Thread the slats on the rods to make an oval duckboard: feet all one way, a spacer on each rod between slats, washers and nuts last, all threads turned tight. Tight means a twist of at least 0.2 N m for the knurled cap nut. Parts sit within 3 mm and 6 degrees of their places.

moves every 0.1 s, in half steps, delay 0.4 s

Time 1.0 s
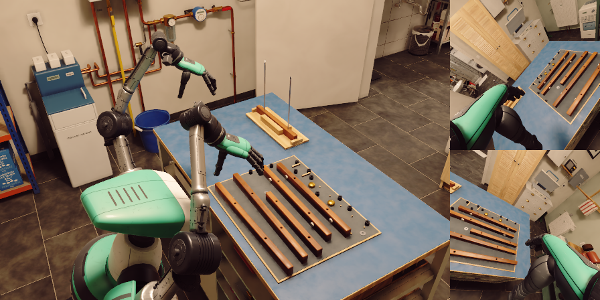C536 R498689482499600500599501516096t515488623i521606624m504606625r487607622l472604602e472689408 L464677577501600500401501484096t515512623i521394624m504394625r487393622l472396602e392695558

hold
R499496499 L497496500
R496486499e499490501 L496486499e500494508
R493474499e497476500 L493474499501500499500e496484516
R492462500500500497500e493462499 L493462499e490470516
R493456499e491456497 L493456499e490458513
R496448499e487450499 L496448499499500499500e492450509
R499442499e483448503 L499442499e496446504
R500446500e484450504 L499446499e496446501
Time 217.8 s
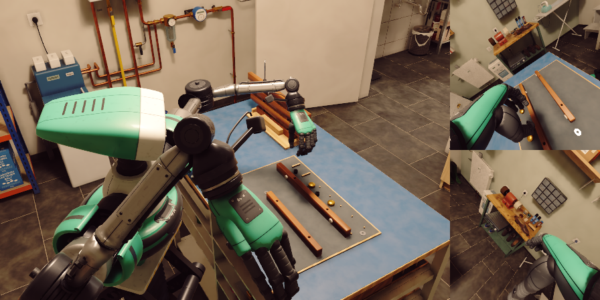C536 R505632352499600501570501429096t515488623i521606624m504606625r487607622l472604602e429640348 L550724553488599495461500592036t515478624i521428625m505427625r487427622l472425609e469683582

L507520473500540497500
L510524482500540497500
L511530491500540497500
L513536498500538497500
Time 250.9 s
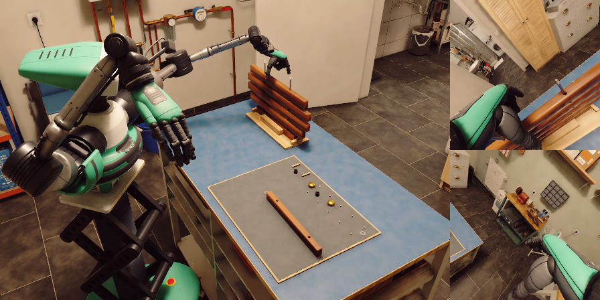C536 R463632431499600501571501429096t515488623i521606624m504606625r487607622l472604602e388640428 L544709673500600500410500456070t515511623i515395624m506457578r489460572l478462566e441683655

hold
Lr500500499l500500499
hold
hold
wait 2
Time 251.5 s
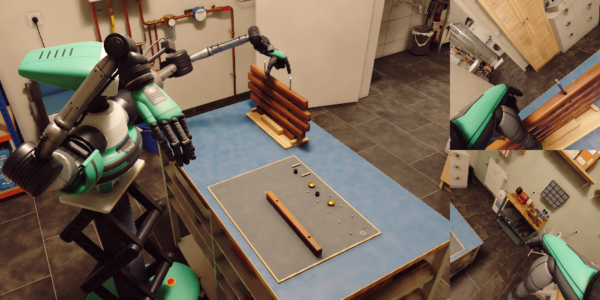C536 R463632431499600501571501429096t515488623i521606624m504606625r487607622l472604602e388640428 L544709673500600500410500456072t515512623i515394623m506457574r490459566l479461560e441683655

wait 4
L484492493t500498501i500509502
L467486482t500492501i500515502
L446482466t500488501i500517501
L436482451499500499500t500487501i500513500
L444494440497498497500i500512500
L461510431494496497500i500513500
L487530422490494499500t500497498i500512500
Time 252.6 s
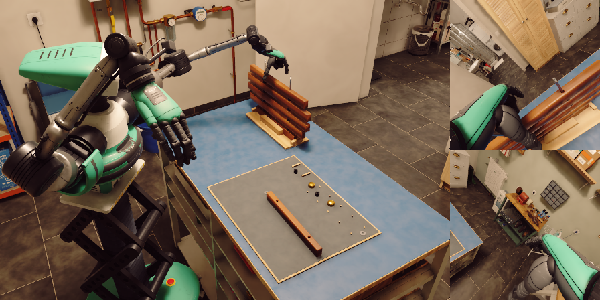C536 R464632432499600501571501429096t515488623i521606624m504606625r487607622l472604602e388640428 L540707671500600500410500456062t515508624i515406625m506457574r490459566l479461560e435682658

L508546418489492497500t500492499i500512500
L523558414487490496500t500490500i500505500
L528564412489490494500t500489500i500505500
L529566411489490494500t500489500i500503500
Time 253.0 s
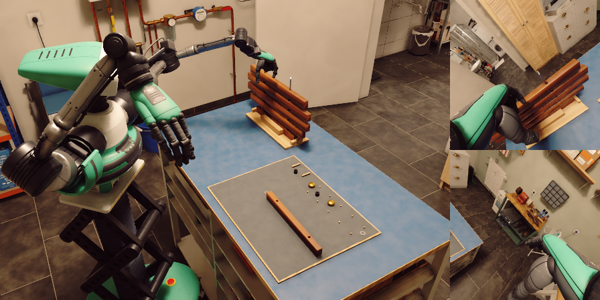C536 R463632431499600501571501429096t515488623i521606624m504606625r487607622l472604602e388640428 L530707658503600499411502454042t515496625i515423625m506457574r490460566l479461560e426680661

L529564408487490493500t500489500
L529564411487490493500t500496500
L529564411490490493500t500497499i500506499m500500499r500500499l500500499
L529564411490490493500t500498500i500501500m500499500l501500500e551520474
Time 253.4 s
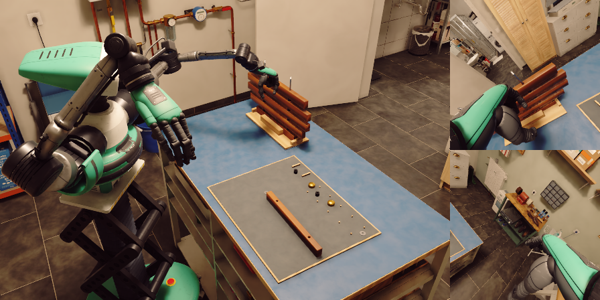C536 R464632431499600501571501429096t515488623i521606624m504606625r487607622l472604602e388640428 L535719640506599491415501448026t515485624i515431625m506457574r490460566l479461560e432683659

L529566411490490493500i500501500
L530562412489488492500t500492499i500506499m500500499r500500499l500500499
L528566412489488492500t500498500i500499500m500500501r500500501l500499500
L528568418491490492500t500498500m500500501r500500501
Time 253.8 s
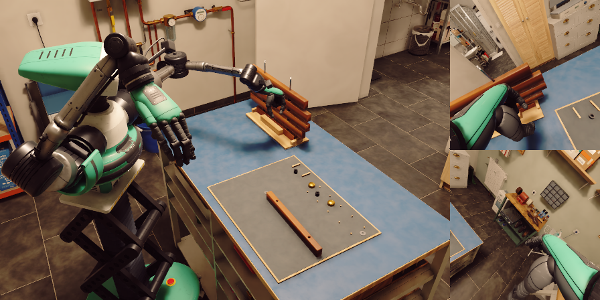C536 R463632431499600501571501429096t515488623i521606624m504606625r487607622l472604602e388640428 L542733621512598485419501442017t515477624i516435625m506457574r490460566l479461559e442687654

L523572425491490492500m500500501l500500501
L518572439491490492500i499498500
L514568452491490492500
L510550467494494494500e518518476
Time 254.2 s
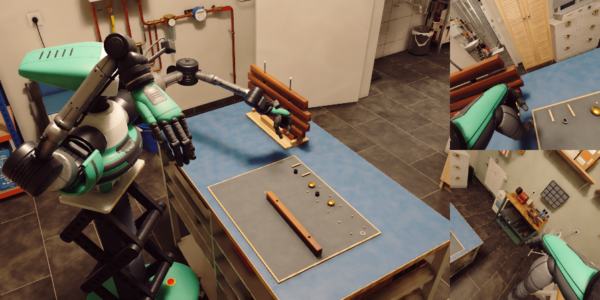C536 R463632431499600501571501429096t515488623i521606624m504606625r487607622l472604602e388640428 L548746603519596479424500435011t515473624i516437625m506456574r490460566l479461559e453694646

L506530483497496497500
L504510493
hold
hold
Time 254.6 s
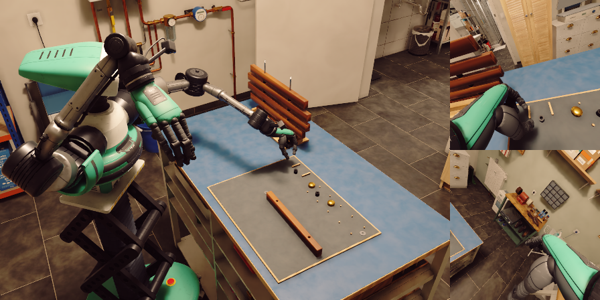C536 R463632431499600501571501429096t515488623i521606624m504606625r487607622l472604602e388640428 L553761591525594475429501430013t515473624i515434625m506456575r490460566l479461560e458700639

hold
hold
hold
L500500500
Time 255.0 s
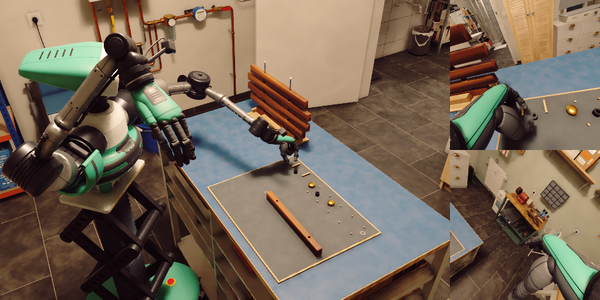C536 R463632431499600501571501429096t515488623i521606624m504606625r487607622l472604602e388640428 L553763590526593475429501429013t515473624i515434625m506456575r490460566l479461560e459701638

L500502500
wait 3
L506510500499500499500
L513522498497500500500
L517538497
L520546494
L513542496
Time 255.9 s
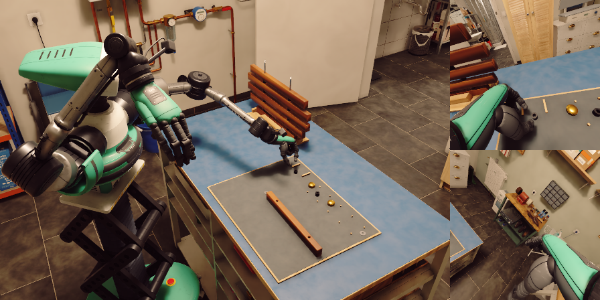C536 R463632431499600501571501429096t515488623i521606624m504606625r487607622l472604602e388640428 L554764590527593475429501429013t515473624i515434625m506456575r490460566l479461560e459701638

L504528499
hold
hold
L499502501
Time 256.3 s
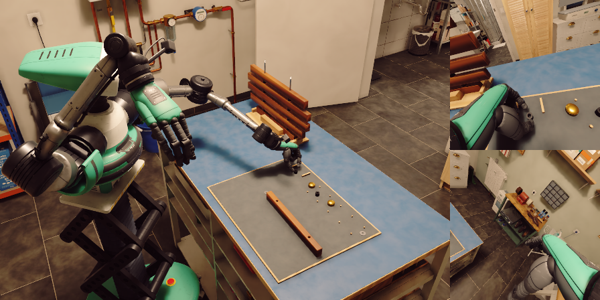C536 R464632431499600501571501429096t515488623i521606624m504606625r487607622l472604602e388640428 L557773589526593474429500429013t515473624i515434625m506456575r490460566l479461560e462705633

L500502500t499501500
hold
L500500500
L500498500t499498500i500502500
Lt499496500i500504500
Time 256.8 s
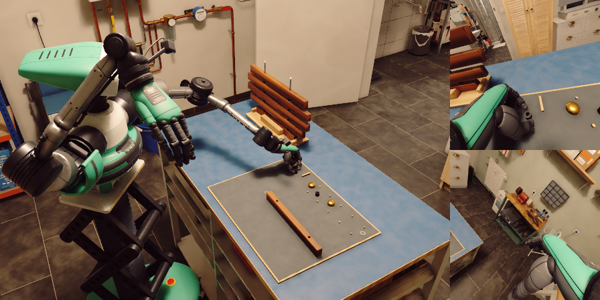C536 R463632431499600501571501429096t515488623i521606624m504606625r487607622l472604602e388640428 L557774589526593474429500429013t515473624i515434625m506456575r490460566l479461560e462705633

Lt500496500
Lt500496500i500504500
Lt500497500i500504500
Lt500497500i501504500
L500498500499498501500t500499500i500501500
Lt500497499i500504499m500500499r500500499l500500499
L500500500500500500500t501493498i501507498m500500497r500500497l501500497
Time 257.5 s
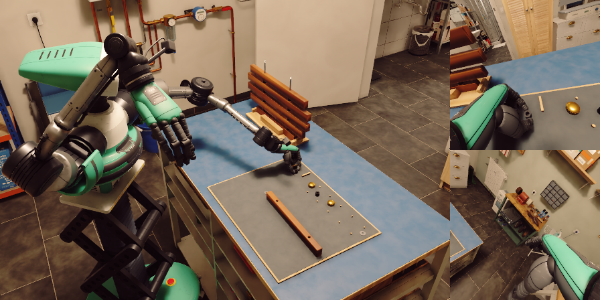C536 R463632431499600501571501429096t515488623i521606624m504606625r487607622l472604602e388640428 L557774589526593474429500429006t515468624i515438625m506456574r490460566l479461560e462705633

hold
Lt501493498i501507498m500500497r500500497l501499497
Lm500500497r500500497l500500498
Lm500500497r500500497l500500498
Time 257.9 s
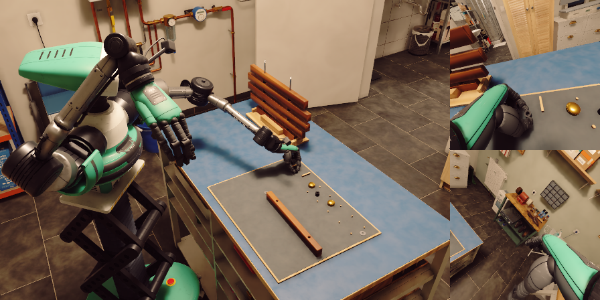C536 R463632431499600501571501429096t515488623i521606624m504606625r487607622l472604602e388640428 L557774589526593474430499429005t515467624i515440626m506456574r490460566l478461559e462705633

L500496500m500500497r500500497l500500498
L500480500
L500458500m500500497r500499498l500499498
L499426504
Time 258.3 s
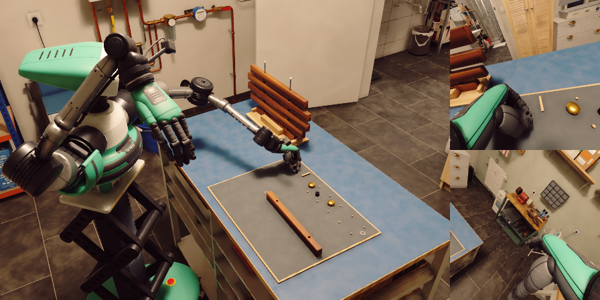C536 R463632431499600501571501429096t515488623i521606624m504606625r487607622l472604602e388640428 L557774589526593474430500429003t515467624i516440625m507456570r490460562l479461556e462705633

L499400510e495458523
L494392520500498500500m500500498r499499498l500499499
L490394533500494500500
L486402548500492500500
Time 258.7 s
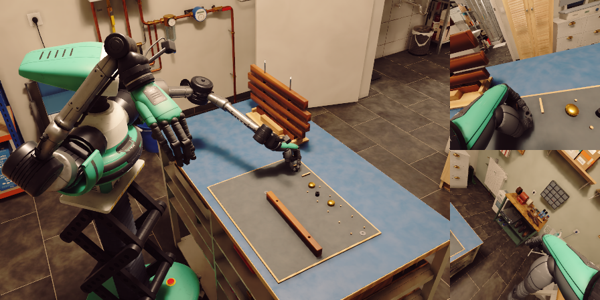C536 R463632431499600501571501429096t515488623i521606624m504606625r487607622l472604602e388640428 L557769589526593474430500429003t515467624i516440625m507456567r490459559l479460553e461703635

L485408561500490500500
L481414574501488501500
L478416579501486501500
L478416582500486500500
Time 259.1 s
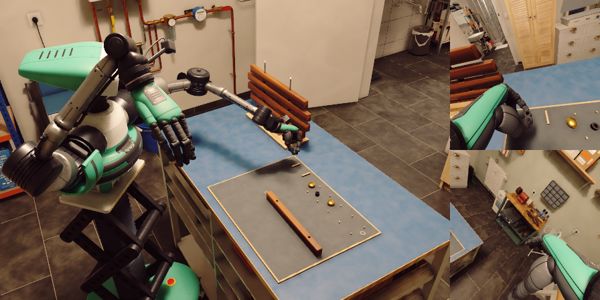C536 R463632431499600501571501429096t515488623i521606624m504606625r487607622l472604602e388640428 L556747594527593474432500427004t515467624i516440625m507456565r490458557l478459552e458695641

L478416582500486500500
L478418582501486501500
L479418581501486501500
L478418582500486500500
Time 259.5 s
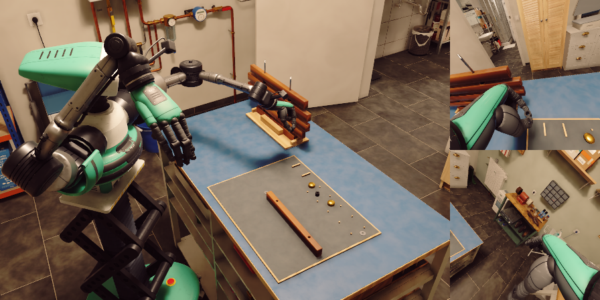C536 R463632431499600501571501429096t515488623i521606624m504606625r487607622l472604602e388640428 L551729609530593477439500421003t515467624i516440625m507456564r490458557l478459552e450689649

L478418582500486500500
L482420581500486500500
L492428579501486501500
L508442575503486500500
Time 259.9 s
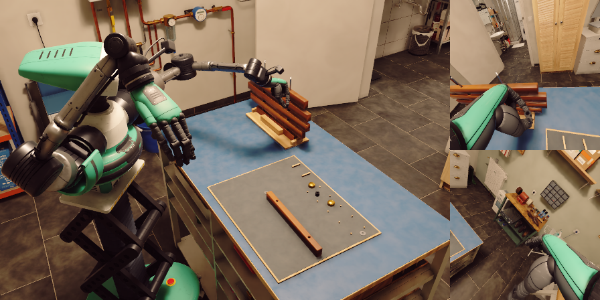C536 R463632431499600501571501429096t515488623i521606624m504606625r487607622l472604602e388640428 L547712626532593480447500415003t515467624i516440625m507456564r490458557l478459552e443685654

L525456569501486499500
L536476558501488499500e528492486
L539494546500490500500
L528506528
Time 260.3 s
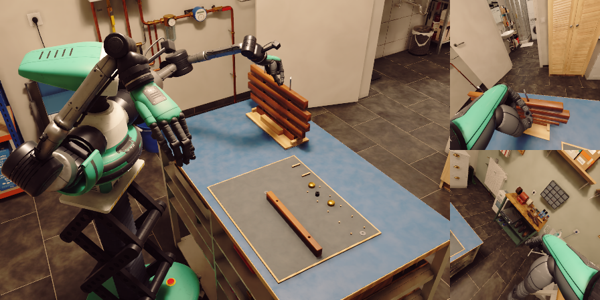C536 R463632432499600501571501429096t515488623i521606624m504606625r487607622l472604602e388640428 L544696643533593483455499411003t515467624i516440625m507456564r490458557l478459552e442683655

L514514511
L504510501
L500504500501498499500
hold
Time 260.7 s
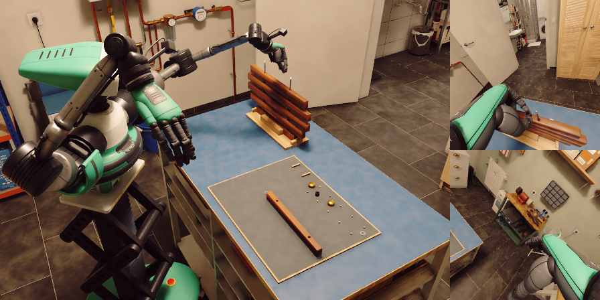C536 R463632431499600501571501429096t515488623i521606624m504606625r487607622l472604602e388640428 L550692654534593485462499407003t515467624i516440625m507456564r490458557l478459552e447682651

hold
L501504501
L503508506
L504510507
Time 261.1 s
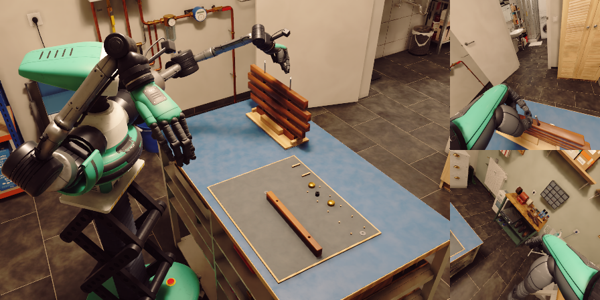C536 R463632431499600501571501429096t515488623i521606624m504606625r487607622l472604602e388640428 L551694655535593486463500407003t515467624i516440625m507456564r490458557l478459552e447682651

L503508506
L503504503501502501500
L501502501
hold
